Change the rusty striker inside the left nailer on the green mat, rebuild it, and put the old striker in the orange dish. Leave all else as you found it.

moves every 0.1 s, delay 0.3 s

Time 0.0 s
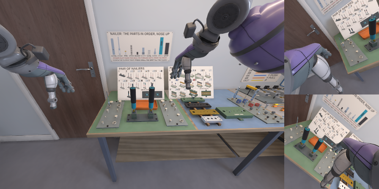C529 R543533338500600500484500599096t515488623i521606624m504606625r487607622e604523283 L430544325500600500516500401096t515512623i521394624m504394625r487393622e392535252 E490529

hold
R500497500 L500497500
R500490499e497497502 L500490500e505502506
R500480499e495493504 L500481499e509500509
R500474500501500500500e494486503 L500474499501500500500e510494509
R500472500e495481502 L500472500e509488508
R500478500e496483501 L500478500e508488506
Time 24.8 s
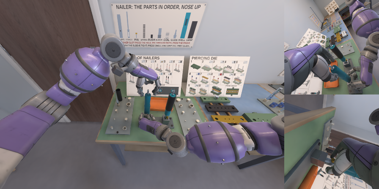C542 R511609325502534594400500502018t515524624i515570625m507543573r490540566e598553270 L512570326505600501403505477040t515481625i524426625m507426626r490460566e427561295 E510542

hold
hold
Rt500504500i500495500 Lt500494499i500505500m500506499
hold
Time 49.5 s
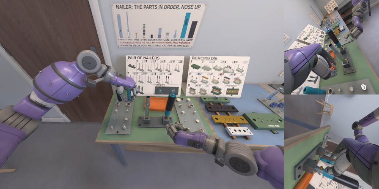C542 R541601306479534592403500477018t515524624i515570626m506544574r490540566e626545230 L486583329506600501403506477014t515469624i525441626m506439625r490457556e407563281 E510542

L497549500t501488497i498508497
L500543499
L500533500t501487497m500505498
L500523500t502486496
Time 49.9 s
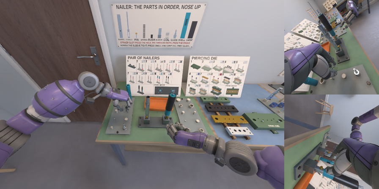C542 R541601306479534592403500477018t515524624i515570626m506544574r490540566e626545230 L481604329505600501403505478014t516469624i524441626m506439625r490457556e404569274 E510542

L500513500
hold
hold
hold
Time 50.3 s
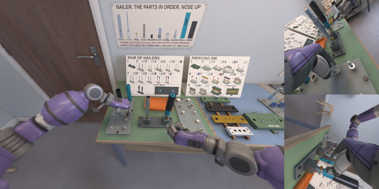C542 R541601306479534592403500477018t515524624i515570626m506544574r490540566e626545230 L481614329505600501403505477014t515469624i524441626m506439625r490457556e405573271 E510542

L500502500
L499505499
L499509499
L499510500
L500511500
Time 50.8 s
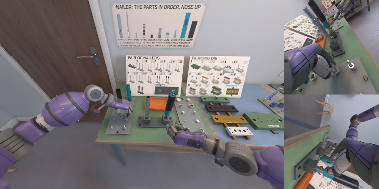C542 R541601306479534592403500478018t515524624i515570626m506544574r490540566e626545230 L481615329505600501403505477014t515469624i524441626m506439625r490457556e405573271 E510542

L500509500
L500506500
L500502500
hold
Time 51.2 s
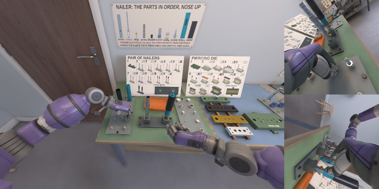C542 R541601306479534592403500478018t515524624i515570626m506544574r490540566e626545230 L480619329505600501403505477014t515469624i524441626m506439625r490457556e406575270 E510542

hold
L500499500t500493499i499504499m500503499
L500498500t500499500i500501500m500501500
L500498500t500501500i500499500m500499500
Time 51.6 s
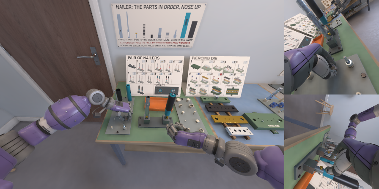C542 R541601306479534592403500477018t515524624i515570626m506544574r490540566e626545230 L480620329505600501403505477014t515469624i524441626m506439625r490457556e406575270 E510542

L500497500t500501500i500498500m500498500
L500492500t500502500i500498500m500497500
L500484500t500502500i500497500m500497500
L500471500t500508500i500490500m500492500r500501504
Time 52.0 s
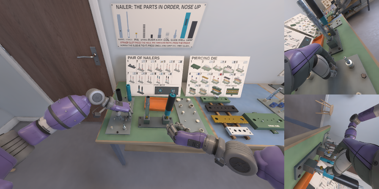C542 R541601306479534592403500477018t515524624i515570626m506544574r490540566e626545230 L480619329505600501403505477018t515471625i524439626m506438625r490457556e406575270 E510542

L500459500t500506500r500501505
L503449498r500501506
L505447497498500499500m500498500r500501505e497481513
L505460497492499497500r500501505
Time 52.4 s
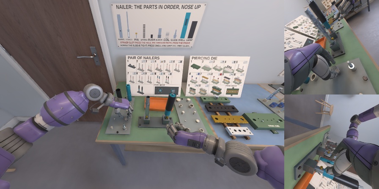C542 R541601306479534592403500477018t515524624i515570626m506544574r490540566e626545230 L480611329505600501403505477028t515476625i524433626m506432625r490458558e405573271 E510542

L504472499486498495500
L505482499482498493500
L505481499481498493500
L506479498481498493500
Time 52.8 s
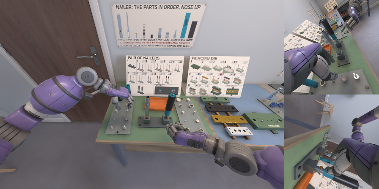C542 R541602306479534592403500478018t515524624i515570626m506544574r490540566e626545230 L482591328509599492403506475034t515478625i524428626m506429625r490460565e405565278 E510542

L507477497482497493500
L508476496482497493500
L508477496482498494500
L509476496481498493500
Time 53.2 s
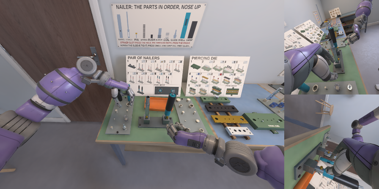C542 R541602306479534592403500478018t515524624i515570626m506544574r490540566e626545230 L485583326518593469405509471034t515478625i524428626m506429625r490460566e409565281 E510542

L508477496481497493500
L507480497482497493500
L506483497482498493500
L506487497482498493500
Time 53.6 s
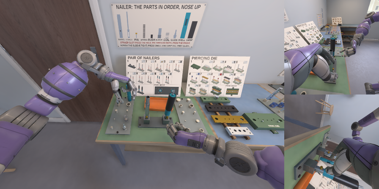C542 R541602306479534592403500478018t515524624i515570626m506544574r490540566e626545230 L489572323529578444407509464034t515478625i524428626m506429625r490460566e414564286 E510542

L507489497481498493500
L508490497482498494500
L510490496482497494500
L516489494482497493500
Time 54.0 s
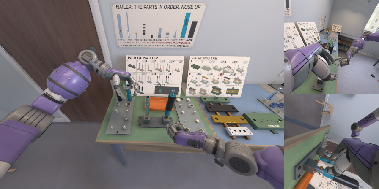C542 R541602306479534592403500478018t515524624i515570626m506544574r490540566e626545230 L492565321538557427409508459034t515478625i524428626m506429625r490460566e418566287 E510542

L523490492482498493500
L529494491482498493500
L532499490482497493500e512515495
L530504491482497493500e512517493
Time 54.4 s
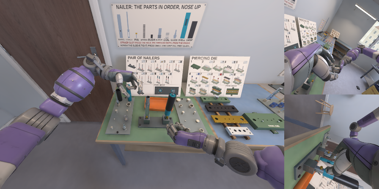C542 R541601306479534592403500478018t515524624i515570626m506544574r490540566e626545230 L499559318545533417411505454034t515478625i524428626m506429625r490460566e421570287 E510542

L526506492484498494500
L519506494489499496500
L512503496493499497500
L505502499
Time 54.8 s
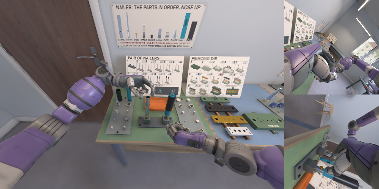C542 R541602306479534592403500478018t515524624i515570626m506544574r490540566e626545230 L511559315549507413413501451035t515478625i524428626m506429625r490460566e427577285 E510542

L501501500499499500500
hold
hold
hold
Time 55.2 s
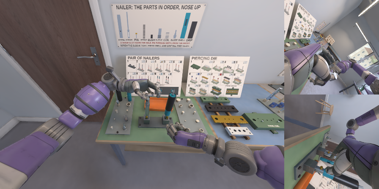C542 R541602306479534592403500477018t515524624i515570626m506544574r490540566e626545230 L514560314550500414414500450035t515478625i524428626m506429625r490460566e428579284 E510542

Lt515493500i501488500m500495501r500501502
Lt540474492i502465495m500474504r500501516
Lt551454477i502445484m500450499r497475548
Lt537440461i502446476m499437485r493423547
Lt503438454m498450479r493402519
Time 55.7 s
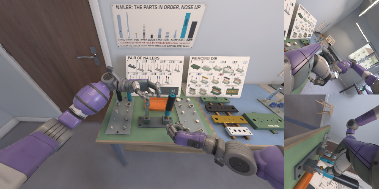C542 R541602306479534592403500478018t515524624i515570626m506544574r490540566e626545230 L514560314551500414414500449038t531471625i525415626m506422627r490461570e428579284 E510542

Lt487459468i500485488m498471482r496422488
Lt489483487i500493493m499485487r498462479
Lt495498500i499504502m500496496r499487489
Lt503502502i498527512m500517509r500505503
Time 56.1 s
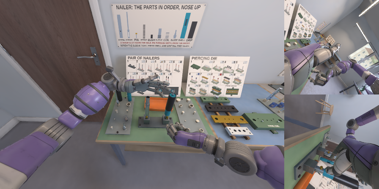C542 R541602306479534592403500478018t515524624i515570626m506544574r490540566e626545230 L514560314551500414414500449031t568407580i527363604m505359613r483379615e428579284 E510542

Lt504504503i497549510m500545514r503532514
Lt504505504i497548501m500557505r504554510
Li499532492m500545495r503552499
Lt503502501r502531494
